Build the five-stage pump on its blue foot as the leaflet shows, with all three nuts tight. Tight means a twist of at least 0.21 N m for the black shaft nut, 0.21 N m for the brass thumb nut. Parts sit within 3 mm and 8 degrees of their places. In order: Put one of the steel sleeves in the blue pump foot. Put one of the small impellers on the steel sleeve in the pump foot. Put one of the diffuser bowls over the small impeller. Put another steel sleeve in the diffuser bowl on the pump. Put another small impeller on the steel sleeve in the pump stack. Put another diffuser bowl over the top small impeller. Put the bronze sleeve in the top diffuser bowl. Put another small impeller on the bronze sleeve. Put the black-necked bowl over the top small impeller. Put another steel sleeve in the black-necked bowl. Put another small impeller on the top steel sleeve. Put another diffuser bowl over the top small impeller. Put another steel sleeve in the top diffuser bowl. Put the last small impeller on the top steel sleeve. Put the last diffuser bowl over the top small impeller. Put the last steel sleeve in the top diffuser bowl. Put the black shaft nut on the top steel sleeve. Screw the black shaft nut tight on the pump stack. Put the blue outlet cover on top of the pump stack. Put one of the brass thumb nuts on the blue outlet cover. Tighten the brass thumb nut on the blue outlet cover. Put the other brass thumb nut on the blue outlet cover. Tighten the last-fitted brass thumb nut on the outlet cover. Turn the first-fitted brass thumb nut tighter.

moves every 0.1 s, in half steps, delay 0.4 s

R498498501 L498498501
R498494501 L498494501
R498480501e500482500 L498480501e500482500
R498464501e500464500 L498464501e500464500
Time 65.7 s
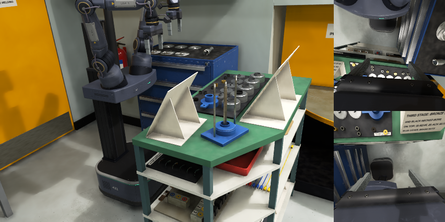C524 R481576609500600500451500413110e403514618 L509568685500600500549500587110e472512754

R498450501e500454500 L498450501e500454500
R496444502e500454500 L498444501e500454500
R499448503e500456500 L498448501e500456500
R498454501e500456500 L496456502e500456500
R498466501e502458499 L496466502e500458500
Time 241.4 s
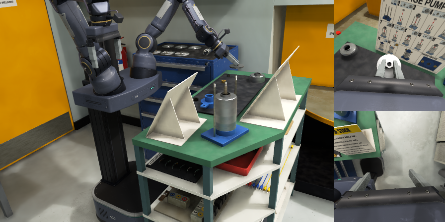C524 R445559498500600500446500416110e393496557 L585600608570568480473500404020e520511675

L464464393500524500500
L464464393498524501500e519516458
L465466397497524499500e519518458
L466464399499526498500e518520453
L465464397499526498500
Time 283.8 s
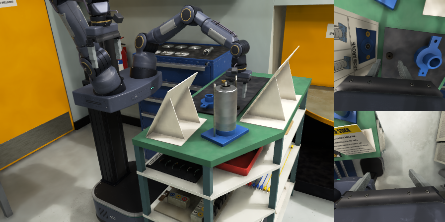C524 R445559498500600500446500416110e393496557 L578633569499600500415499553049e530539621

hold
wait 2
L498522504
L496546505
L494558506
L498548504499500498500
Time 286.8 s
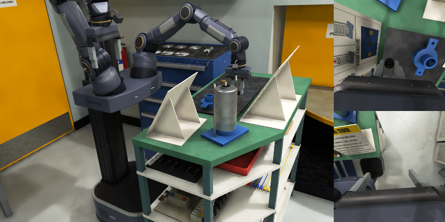C524 R445559498500600500446500416110e393496557 L577619570500600500407500538027e526531623

L495404503502456499500
L497428502500468500500
L497462502500482500500
L499488503
L499498503
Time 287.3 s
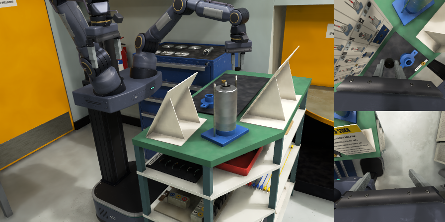C524 R445559498500600500446500416110e393496557 L576590570500600500400500492027e519523624

hold
B500499500
B501493500
B503482500
B506468500
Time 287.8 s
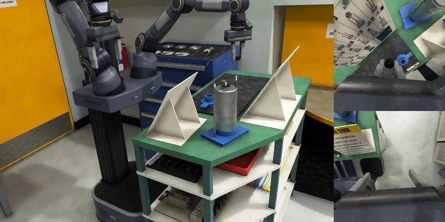C524 R445559498500600500446500416110e393496557 L576583570500600500402500481027e518522623

B508456500
B510447500
B511440500
B511436500
B511434500
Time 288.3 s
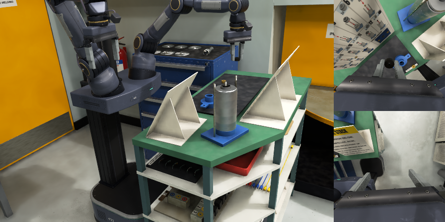C524 R441559490500600500446500416110e389496546 L573583562500600500402500481027e514523613

B511437500
B511443500
B509452500
B507463500
B504474500
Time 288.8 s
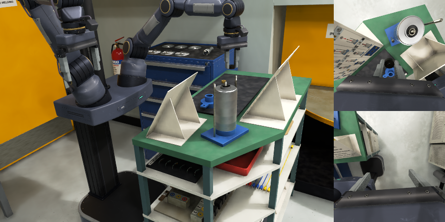C524 R427559457500600500446500416110e376496516 L558583529500600501402500481027e501522583

hold
hold
hold
hold
hold
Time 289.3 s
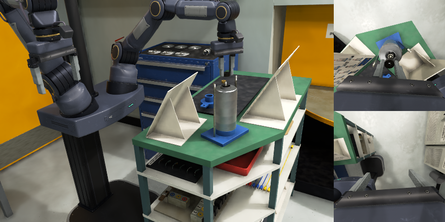C524 R421559441500600500446500416110e369496501 L552583512500600501402500481027e495522567

hold
hold
hold
hold
hold
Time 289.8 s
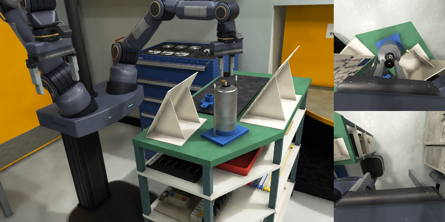C524 R421559441500600500446500416110e369496501 L552583513500600500402500481027e495523567

hold
L499512503
L499524503
L498528504498500501500
L498524504
L499520503
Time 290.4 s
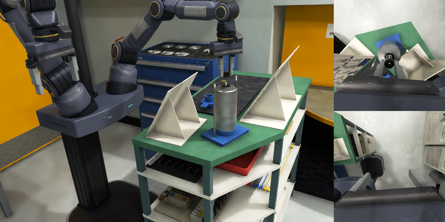C524 R421559441500600500446500416110e369496501 L552584513500600500402500481027e495523567

L498518501500508500500
L498510501500546500500
L499504503500590500500
L499498503499614498500
L499498503500616500500
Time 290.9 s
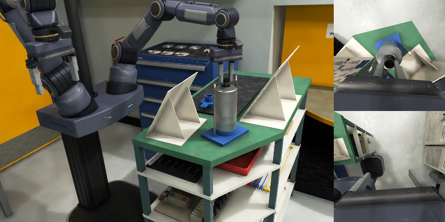C524 R421559441500600500446500416110e369496501 L552590513500600500401500483027e495523567

L497498502500616500500
L498500504500618500500
L498498504500618500500
L499498503500618500500
L498498501501620502500
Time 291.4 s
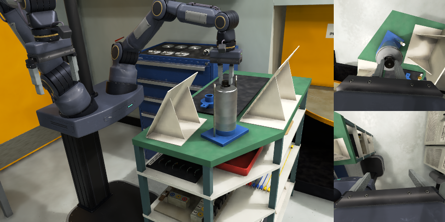C524 R421559441500600500446500416110e369496501 L552591513500600500421500561027e498524570

L499498503500620500500
L498500504500618500500
L498498504500618500500
L498498504500620500500
L498498504500618500500e517514513
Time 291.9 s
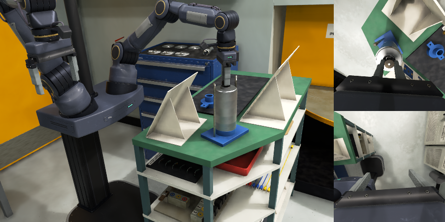C524 R421559441500600500446500416110e369496501 L552591513500600500514500599027e501525572

L498500504500616500500
L499500506501616502500
L499500506502620499500
L499498506502618499500
L499498506500620500500
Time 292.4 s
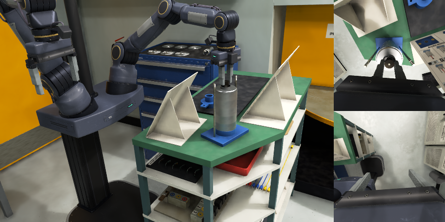C524 R421559441500600500446500416110e369497501 L552591513500600500596500527027e505527576

L500498504500620500500
L500500504500620500500
L500500504500618500500
L500498504500618500500
L500498504500618500500
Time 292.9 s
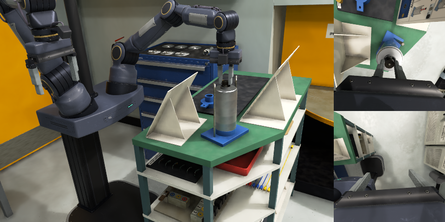C524 R421559441500600500446500416110e369497501 L552591513500600500577500436027e507530578

L499498503500620500500
L499500503500610500500
L499500503499574498500e513512506
L499498503499530498500
hold
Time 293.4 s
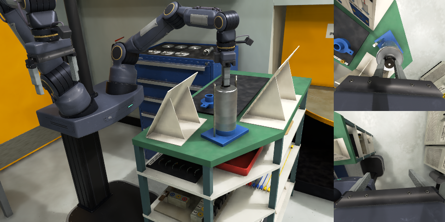C524 R421559441500600500446500416110e369497501 L552591513500600500473500404027e509532579

L499498503
L499498503500500500510
L499498503500498500508
L499498503500486500500
L499498503500448500500
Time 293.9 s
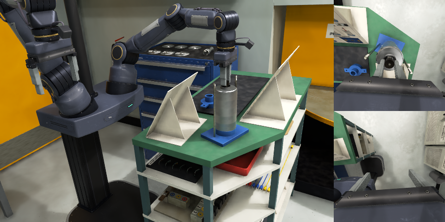C524 R421559441500600500446500416110e369496501 L552591513500600500443500418027e511533580

L499498503500410500500
L498498501500388500500
L497498502500382500500
L497500502500384500500
L498500501500382500500
L498498501500384500500
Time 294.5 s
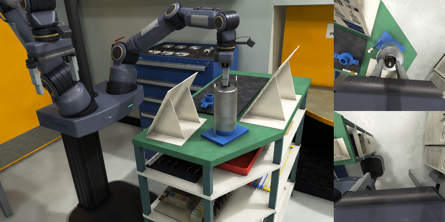C524 R421559441500600500446500416110e369496501 L552591513500600500504500400035e510532579

L499498503500384500500
L498498504500382500500
L499498503500382500500
L499498503500384500500
L498498501500384500500
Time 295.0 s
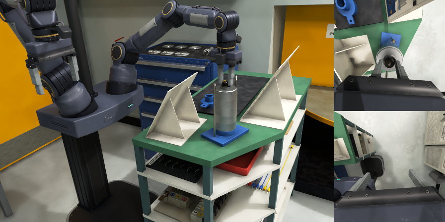C524 R421559441500600500446500416110e369496501 L552591513500600500583500444035e507529577

L498498504500384500500e493496493
L499498503500384500500
L499500503500386500500
L498500501500384500500
L497498502500384500500
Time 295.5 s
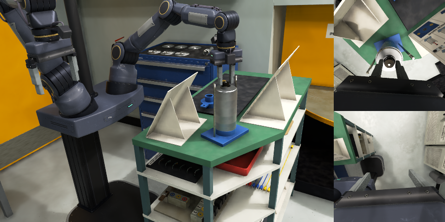C524 R421559441500600500446500416110e369496501 L552591513500600500585500553035e504527575

L499498503500382500500
L499498503500384500500
L499500503500382500500
L498498504500384500500
L497498502500386500500
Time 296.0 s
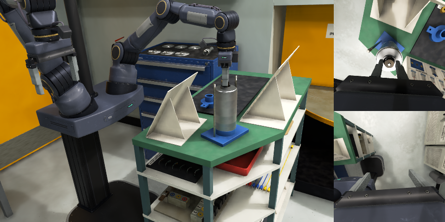C524 R421559441500600500446500416110e369496501 L552591513500600500508500600035e501525572

L498498501500386500500
L498500501499382498500e492498491
L499500503499384498500
L499498503500384500500
L499498503500386500500
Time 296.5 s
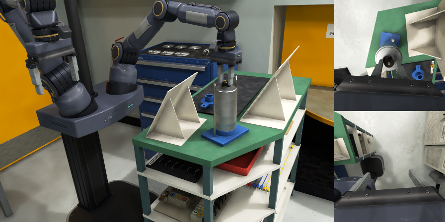C524 R421559441500600500446500416110e369497501 L552591513499600500412499548035e497524569

L499498503500392500465
L499498503499426498500
L499498503500472500500
L499498503500538500500
L499500503500590500500
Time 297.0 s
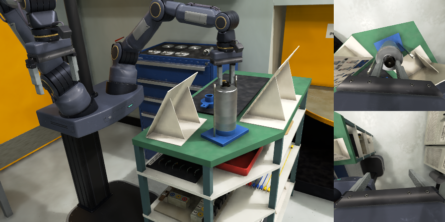C524 R421559441500600500446500416110e369497501 L552591513500600500412500453034e495523566

L498498504500614500500
L498498504500618500500
L499500503500618500500
L499500503500620500500
L499500503500618500500
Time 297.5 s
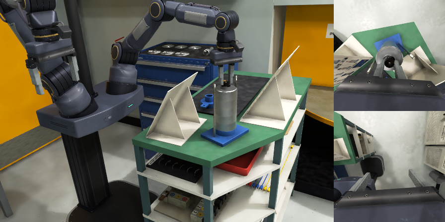C524 R421559441500600500446500416110e369497501 L552591513500600500400500507027e496523567

L499500503501620502500
L499500503501620502500
L498500504500618500500
L498500504500620500500
L498500504500622500500e519510516
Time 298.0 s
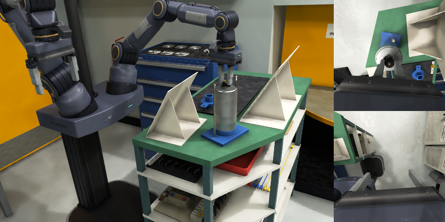C524 R421559441500600500446500416110e369497501 L552591513500600500449500586027e499524570

L499500503501618502500
L499500503500620500500
L498500504500618500500
L498500504500622500500
L499500503500618500500
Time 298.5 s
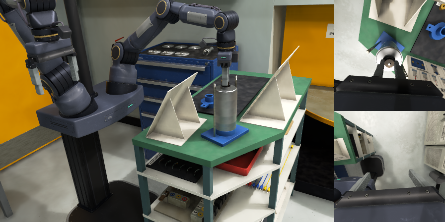C524 R421559441500600500446500416110e369496501 L552591513500600500560500580027e503526574

L499500503500622500500
L499500503500620500500
L498500504500620500500
L498500504500620500500
L499500503500618500500
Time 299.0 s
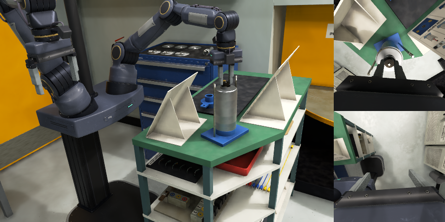C524 R421559441500600500446500416110e369496501 L552591513500600500600500496027e505528576

L499500503500618500500
L499500503500620500500
L499500503500618500500e512516509
L499500503500618500500
L499502503500622500500
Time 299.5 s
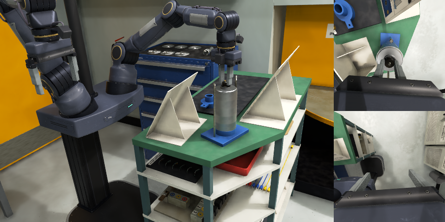C524 R421559441500600500446500416110e369496501 L552591513500600500544500410027e508530578

L499502503500610500500
L499502503500574500500
L499502503498528501500
hold
hold
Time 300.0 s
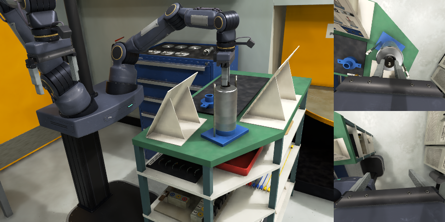C524 R421559441500600500446500416110e369496501 L552591513500600500444500417027e511533580

L499498503500500500500
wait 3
L499500503500496500510
L499502503500484500508
L499502503500446500500
L499502503500408500500
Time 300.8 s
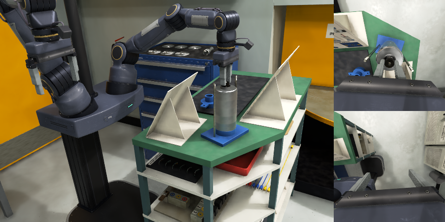C524 R421559441500600500446500416110e369496501 L552591513500600500434500425027e511534580

L498500501499386498500
L497496502499380498500
L497496502500380500500
L498498501500384500500
L498498501500382500500
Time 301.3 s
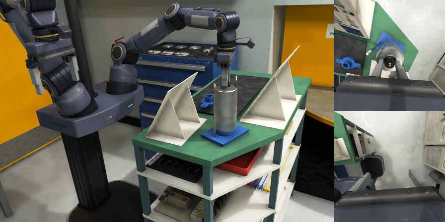C524 R421559441500600500446500416110e369496501 L552592513500600500484500401035e510532579

L499498503500382500500
L499498503500380500500e495498491
L499498503500382500500
L498500504500382500500
L498498501500384500500
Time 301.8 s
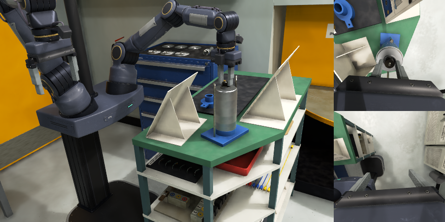C524 R421559441500600500446500416110e369496501 L552592513500600500578500438035e506529577

L497498502500382500500
L499498503500382500500
L499500503500380500500
L499500503500380500500
L497500502500384500500
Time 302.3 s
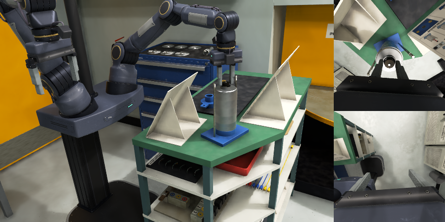C524 R421559441500600500446500416110e369496501 L552592513500600501588500547035e504527575

L499498503499380498500
L499498503499380498500
L499498503500380500500
L498498501500384500500
L498498501500382500500
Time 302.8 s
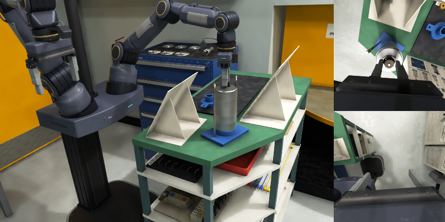C524 R421559441500600500446500416110e369496501 L552592513500600500513500599035e501525572

L498498504499380498500
L498498504499380498500e493496493
L499498503500382500500
L499500503498382501500
L499500503499384498500
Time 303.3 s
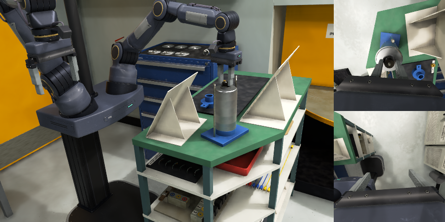C524 R421559441500600500446500416110e369496501 L552592513500600500419500559035e497524568

L499498503499388498465
L498498501500424500500
L499498503500472500500
L499498503500538500500
L499498503500590500500
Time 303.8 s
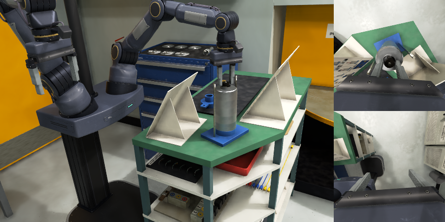C524 R421559441500600500446500416110e369496501 L552592513500600500412500453035e494523566

L499498503500614500500
L499500503500620500500
L498500504500618500500
L498500504500620500500
L499500503500620500500
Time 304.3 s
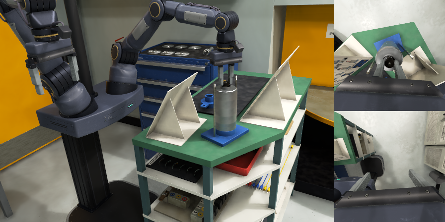C524 R421559441500600500446500416110e369496501 L552592513500600500400500507027e495523567

L499500503500618500500
L499500503500620500500
L499500503500622500500
L499500503500620500500
L499500503500620500500
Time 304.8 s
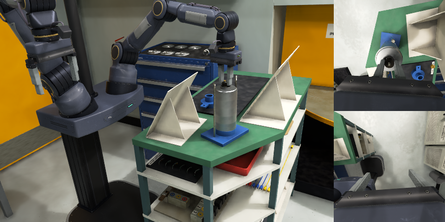C524 R421559441500600500446500416110e369496501 L552592513500600500448500586027e499524570

L499500503500618500500
L499500503500620500500e517514513
L499500503500620500500
L499500503500622500500
L498500504500620500500
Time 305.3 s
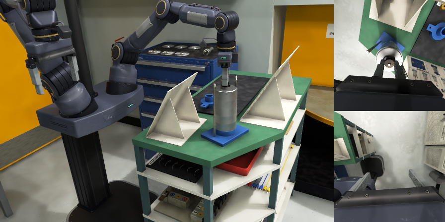C524 R421559441500600500446500416110e369496501 L552592513500600500551500586027e502526573

L498500504500618500500
L499500503500620500500
L499500503500618500500
L499500503500618500500
L498500504500620500500
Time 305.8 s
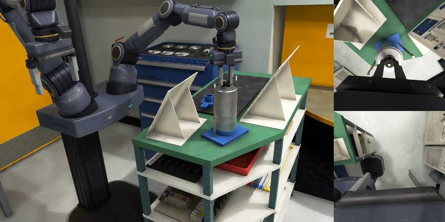C524 R421559441500600500446500416110e369497501 L552592513500600500599500485027e505528576

L499500503500620500500
L499500503500618500500
L499500503500618500500
L498502504500620500500e516516511
L499502503500620500500
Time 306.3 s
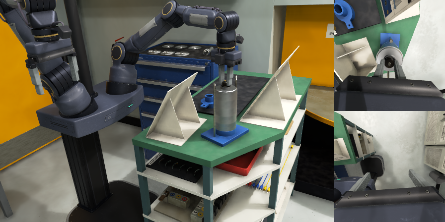C524 R421559441500600500446500416110e369497501 L552592513500600500544500410027e508530578

L499502503498614501500
L499502503500574500500
hold
L498502501500504500500
hold
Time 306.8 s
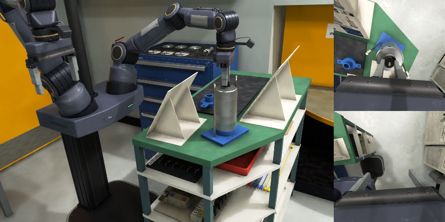C524 R421559441500600500446500416110e369496501 L552592513500600500444500417027e511533580

L499498503500500500500
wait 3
L499500503500496500510
L498502501500484500508
L498502501500446500500
L499502503500408500500
